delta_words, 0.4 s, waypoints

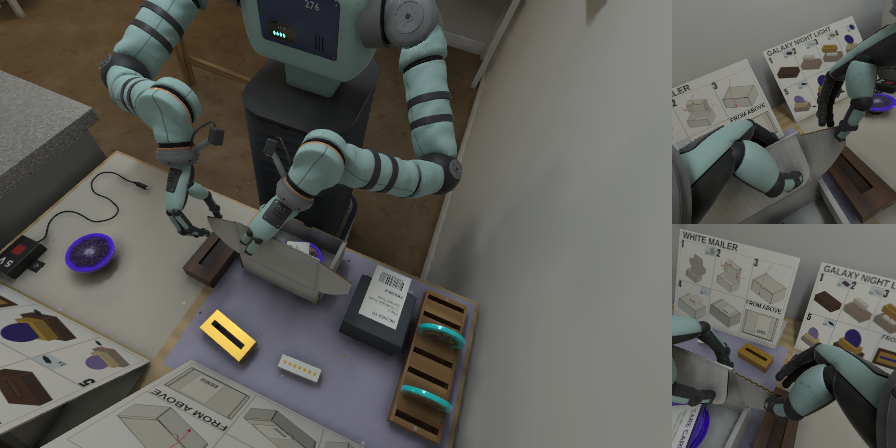R -177 534 333, 51 85 -12, -50 18 -85, 24, tips 13 21 105, 17 58 106, 3 57 105. L -101 543 315, -39 90 16, 38 0 92, 16, tips 14 -23 104, 17 -51 105, 4 -52 105. Base. Camera 704, 8 84 54, 100 -10 0

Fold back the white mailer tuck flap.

R right 0 tipaway 0 open 1t500500500i500500500m500500500 L right 1 up 1 away 1 close 1t500499500i501500500m500500500 B500500500
